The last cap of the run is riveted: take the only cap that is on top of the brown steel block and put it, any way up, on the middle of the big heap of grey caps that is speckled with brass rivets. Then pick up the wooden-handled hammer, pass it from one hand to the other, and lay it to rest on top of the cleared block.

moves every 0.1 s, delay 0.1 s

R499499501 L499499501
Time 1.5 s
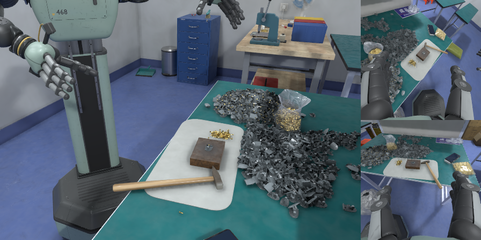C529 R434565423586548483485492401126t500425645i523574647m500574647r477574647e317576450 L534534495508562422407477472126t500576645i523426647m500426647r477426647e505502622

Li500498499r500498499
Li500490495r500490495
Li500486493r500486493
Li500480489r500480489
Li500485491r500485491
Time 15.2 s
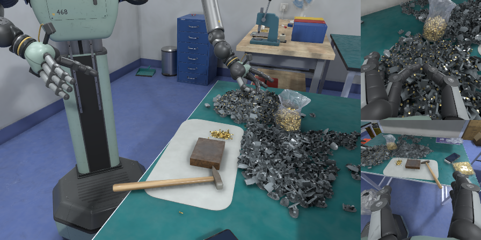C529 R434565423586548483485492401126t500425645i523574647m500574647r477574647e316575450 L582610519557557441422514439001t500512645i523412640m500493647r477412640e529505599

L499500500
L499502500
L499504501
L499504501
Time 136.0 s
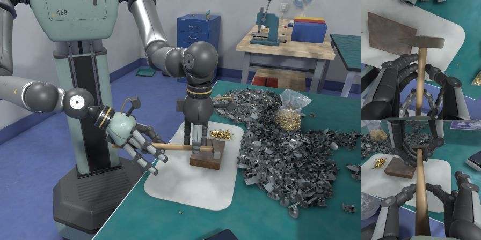C529 R487605402585553499499500400014t500484645i523577646m500515646r477577646e364576443 L515603403500600500497500400012t500517644i523487647m500487646r477487646e483566484

hold
hold
hold
hold
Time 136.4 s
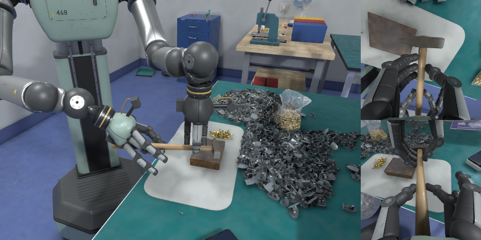C529 R487605402585553499499500400014t500484645i523578645m500515646r477578645e364576443 L515603403500600500497500400012t500517644i523487647m500487646r477487646e483566484

hold
hold
hold
hold
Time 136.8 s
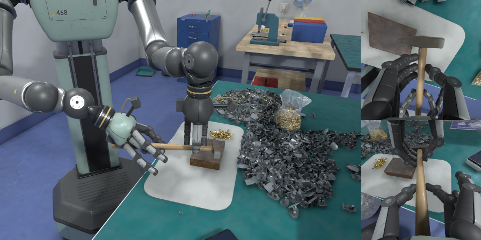C529 R487605402585553499499500400014t500484645i523578645m500515646r477578645e364576443 L515603403500600500497500400012t500517644i523487647m500487646r477487646e483566484

hold
hold
hold
hold
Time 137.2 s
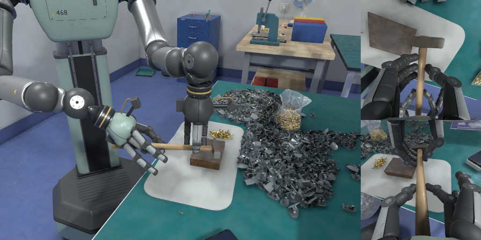C529 R487605402585553499499500400014t500484645i523578645m500515646r477578645e364576443 L515603403500600500497500400012t500517644i523487647m500487646r477487646e483566484

hold
hold
hold
hold
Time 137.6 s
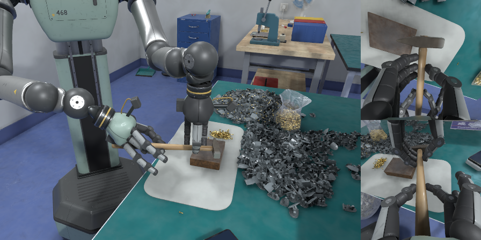C529 R487605402585553499499500400014t500484645i523578645m500515646r477578645e364576443 L515603403500600500497500400012t500517644i523487647m500487646r477487646e483566484

hold
hold
hold
hold
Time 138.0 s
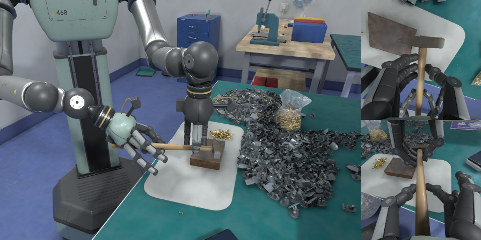C529 R487605402585553499499500400014t500484645i523578645m500515646r477578645e364576443 L515603403500600500497500400012t500517644i523487647m500487646r477487646e483566484

hold
hold
hold
hold
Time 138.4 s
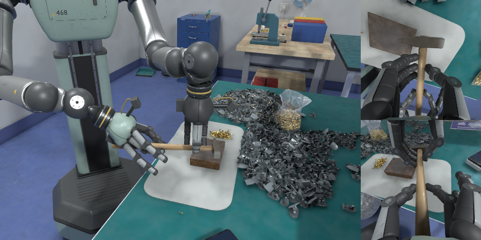C529 R487605402585553499499500400014t500484645i523578645m500515646r477578645e364576443 L515603403500600500497500400012t500517644i523487647m500487646r477487646e483566484

hold
hold
hold
hold
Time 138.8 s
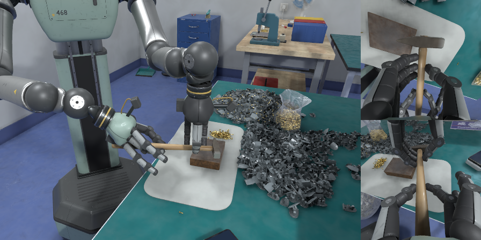C529 R487605402585553499499500400014t500484645i523578645m500515646r477578645e364576443 L515603403500600500497500400012t500517644i523487647m500487646r477487646e483566484

hold
hold
hold
hold
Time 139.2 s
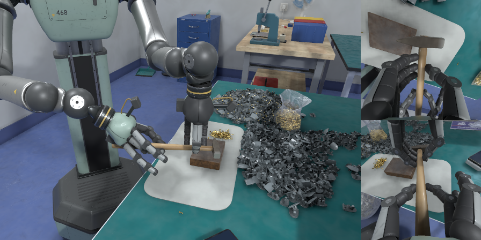C529 R487605402585553499499500400014t500484645i523578645m500515646r477578645e364576443 L515603403500600500497500400012t500517644i523487647m500487646r477487646e483566484

hold
hold
hold
hold
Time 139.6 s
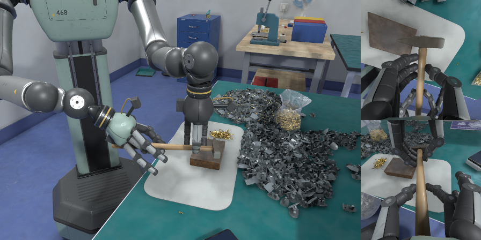C529 R487605402585553499499500400014t500484645i523578645m500515646r477578645e364576443 L515603403500600500497500400012t500517644i523487647m500487646r477487646e483566484

hold
hold
hold
hold
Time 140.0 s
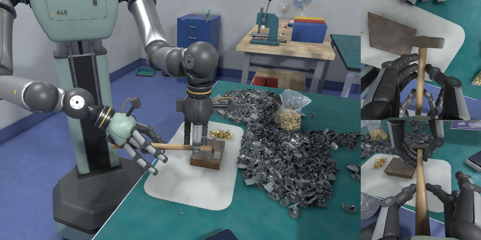C529 R487605402585553499499500400014t500484645i523578645m500515646r477578645e364576443 L515603403500600500497500400012t500517644i523487647m500487646r477487646e483566484

hold
hold
hold
hold
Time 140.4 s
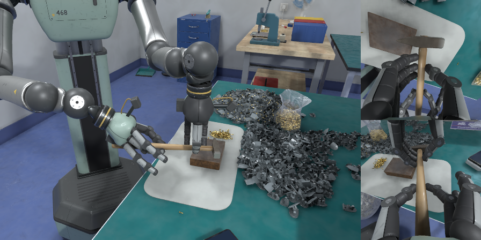C529 R487605402585553499499500400014t500484645i523578645m500515646r477578645e364576443 L515603403500600500497500400012t500517644i523487647m500487646r477487646e483566484

hold
hold
hold
hold
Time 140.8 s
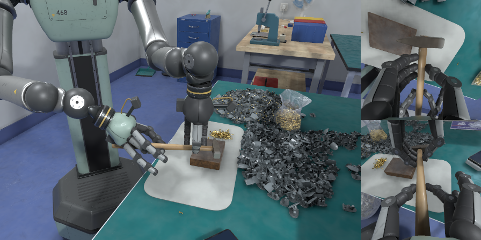C529 R487605402585553499499500400014t500484645i523578645m500515646r477578645e364576443 L515603403500600500497500400012t500517644i523487647m500487646r477487646e483566484

hold
hold
hold
Lt500488495i500508497m500508497r500506498
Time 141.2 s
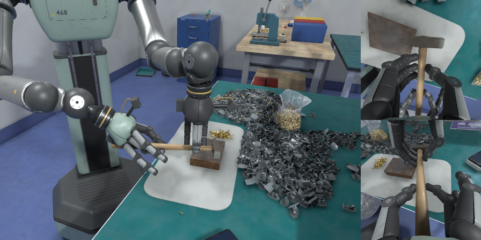C529 R487605402585553499499500400014t500484645i523578645m500515646r477578645e364576443 L515603403500600500497500400012t500517644i523487647m500487646r477487646e483566484

Lt500498500i500501500m500501500r500501500
Lt500501500i500499500m500499500r500499500
hold
Lt500501500i500498500m500498500r500498500
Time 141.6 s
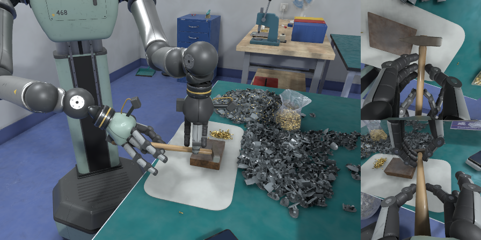C529 R487605402584554499499500400014t500483645i523578645m500515646r477578645e364576443 L515603403500600500497500400013t500517644i523487647m500487646r477487646e483566484

R500497501 Lt500506500i500493500m500493500r500493500
Rt500511496m500483493 Lt500510501i500490500m500490501r500490501
Lt500513501i500487500m500488501r500488501
Rt500512495m500482492 Lt500513500i500487500m500487500r500487500
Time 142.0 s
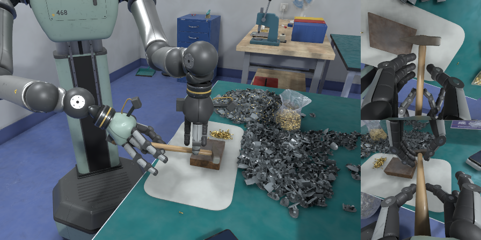C529 R487605402584554499499500400014t500483645i523578645m500515646r477578645e364576443 L515603403500600500497500400026t500523645i523479647m500480647r477480647e483566484

Lt500511500i500490500m500489500r500489500
Rt500513495m500481492 Lt500506500
Rm500480491 Li500497500
hold
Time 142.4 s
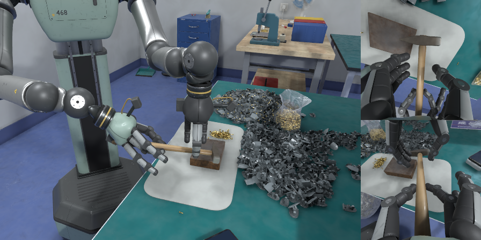C529 R487605402584554499499500400014t500484645i523578645m500515646r477578645e364576443 L515603403500600500497500400048t500534645i523468647m500468647r477468647e483566484

Rt500514494m500479490
hold
Rt500515494m500478490
hold
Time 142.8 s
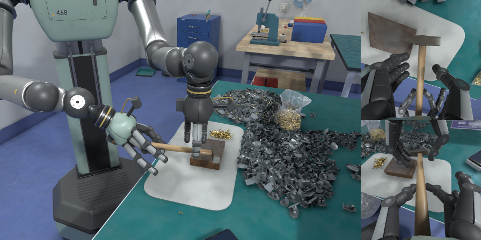C529 R487605402584554499499500400014t500484645i523578645m500515646r477578645e364576443 L515603403500600500497500400049t500534645i523468647m500467647r477467647e483566484

Rt500516493m500477489
Rm500476489
Rm500476488
Rt500517493m500475488 L500495501
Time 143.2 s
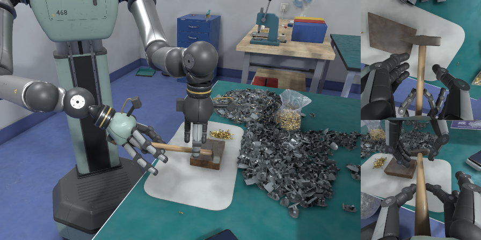C529 R487605402584554499499500400013t500484645i523578645m500515646r477578645e364576443 L515603403500600500497500400049t500534645i523468647m500467647r477467647e483566484

L501485501
Rt500517492m500474487 L504475502499501499500
Rt500518492m500473487 L509467504498502497500
L517466510497505493500
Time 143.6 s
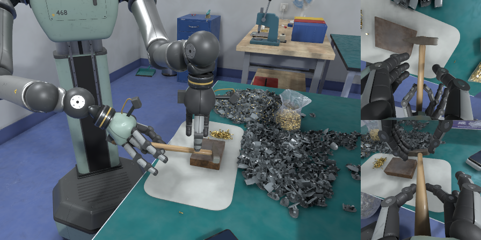C529 R487605402584554499499500400013t500484645i523578645m500515646r477578645e364576443 L516596403501600499496499400049t500534645i523468647m500467647r477467647e485565483

L529473520494511486500e518514520
L538481528491516481500
L541486531490517480500
L542487531490517479500
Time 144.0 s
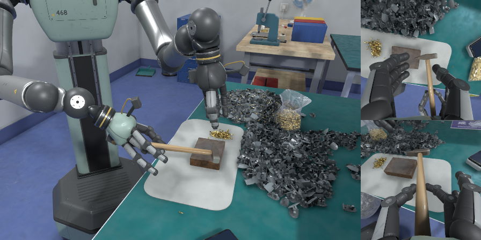C529 R487605402584554499499500400013t500484645i523578645m500515646r477578645e364576443 L530585412523596487476492403049t500534645i523468647m500467647r477467647e493570492

L541488530490517479500
L539488530491516479500
L535488527492514481500
L533489524492513483500
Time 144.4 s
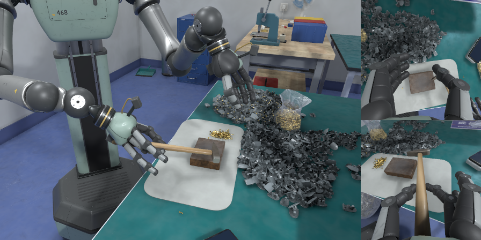C529 R487605402584554499499500400013t500484645i523578645m500515646r477578645e364576443 L548579424546582466450492414049t500534645i523468647m500467647r477467647e500581513

L528492521493512485500
L523493517494510487500
L520493515495508489500
L516494512496507491500
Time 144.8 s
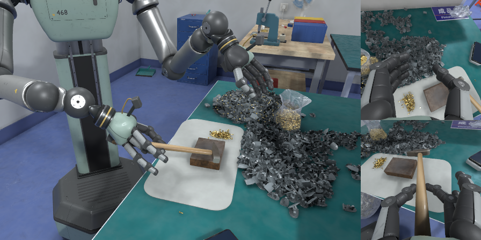C529 R487605402584554499499500400013t500484645i523578645m500515646r477578645e364576443 L560575432555567450435497424049t500534645i523468647m500467647r477467647e495589525

L511496509497505493500
L507497507498503496500
L503498504
hold
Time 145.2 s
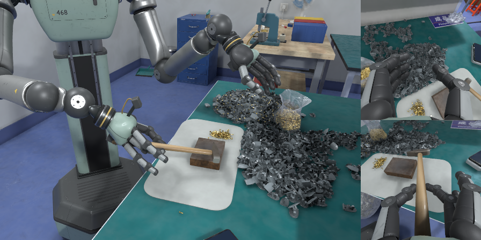C529 R487605402584554499499500400013t500484645i523578645m500515646r477578645e364576443 L565573436556561444430500429049t500534645i523468647m500467647r477467647e486593525

hold
hold
hold
hold
